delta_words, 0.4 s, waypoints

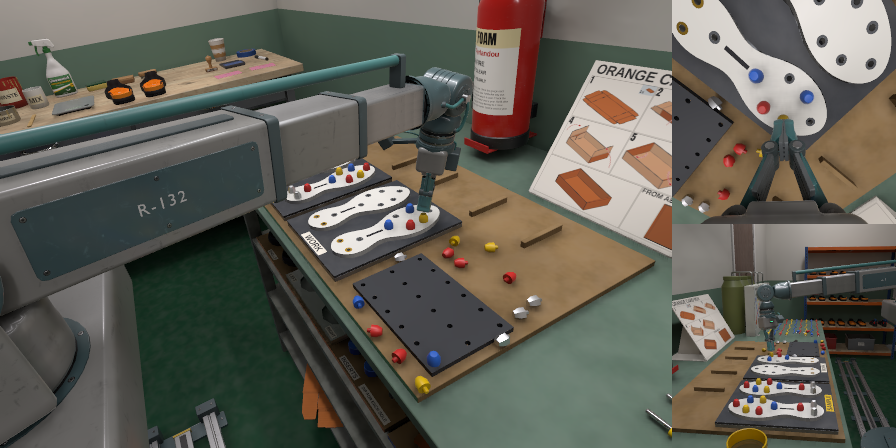R 123 448 738, -15 99 5, 33 0 95, 0. Base. Camera 525, -7 54 84, 99 12 0

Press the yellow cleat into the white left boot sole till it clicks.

R left 2 down 9 away 1 tipnear 3 tipright 9 open 1
